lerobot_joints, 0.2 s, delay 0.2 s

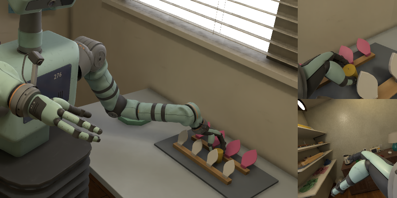R joints -2 107 37 136 70 -59 155, 442 -253 534, 67 64 -38, 73 -66 17, 81, tips 13 -10 103, 18 89 104, 3 90 105. L joints 3 31 18 97 30 -73 92, 456 529 52, 45 -17 -88, -34 -94 0, 32, tips 13 -17 104, 18 -62 105, 3 -62 105. Torso joints 283. Base. Camera 852 -786 937, -43 78 -46, 85 52 9
{"right_j1.pos": -2.3, "right_j2.pos": 107.3, "right_j3.pos": 37.4, "right_j4.pos": 136.2, "right_j5.pos": 70.1, "right_j6.pos": -59.0, "right_j7.pos": 155.4, "right_grip.pos": 100, "right_thumb_x.pos": 12.6, "right_thumb_y.pos": -10.3, "right_thumb_z.pos": 103.3, "right_index_x.pos": 17.8, "right_index_y.pos": 89.0, "right_index_z.pos": 104.3, "right_middle_x.pos": 3.4, "right_middle_y.pos": 89.6, "right_middle_z.pos": 105.3, "left_j1.pos": 2.7, "left_j2.pos": 30.8, "left_j3.pos": 17.6, "left_j4.pos": 96.5, "left_j5.pos": 29.9, "left_j6.pos": -72.9, "left_j7.pos": 92.3, "left_grip.pos": 40, "left_thumb_x.pos": 12.8, "left_thumb_y.pos": -17.2, "left_thumb_z.pos": 104.1, "left_index_x.pos": 18.2, "left_index_y.pos": -61.6, "left_index_z.pos": 105.2, "left_middle_x.pos": 3.1, "left_middle_y.pos": -62.2, "left_middle_z.pos": 105.2, "t1.pos": 283.4, "forward.pos": 0.0, "left.pos": 0.0, "turn_left.pos": 0.0}

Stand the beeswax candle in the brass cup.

{"right_j1.pos": -2.4, "right_j2.pos": 107.3, "right_j3.pos": 37.2, "right_j4.pos": 136.3, "right_j5.pos": 69.7, "right_j6.pos": -58.9, "right_j7.pos": 155.6, "right_grip.pos": 100, "right_thumb_x.pos": 12.6, "right_thumb_y.pos": -10.3, "right_thumb_z.pos": 103.3, "right_index_x.pos": 17.8, "right_index_y.pos": 89.0, "right_index_z.pos": 104.3, "right_middle_x.pos": 3.4, "right_middle_y.pos": 89.6, "right_middle_z.pos": 105.3, "left_j1.pos": 3.0, "left_j2.pos": 32.5, "left_j3.pos": 18.9, "left_j4.pos": 100.8, "left_j5.pos": 34.0, "left_j6.pos": -79.5, "left_j7.pos": 94.3, "left_grip.pos": 22, "left_thumb_x.pos": 13.8, "left_thumb_y.pos": -25.3, "left_thumb_z.pos": 103.1, "left_index_x.pos": 17.0, "left_index_y.pos": -54.2, "left_index_z.pos": 104.2, "left_middle_x.pos": 4.0, "left_middle_y.pos": -58.5, "left_middle_z.pos": 105.1, "t1.pos": 284.6, "forward.pos": 0.0, "left.pos": 0.0, "turn_left.pos": 0.0}
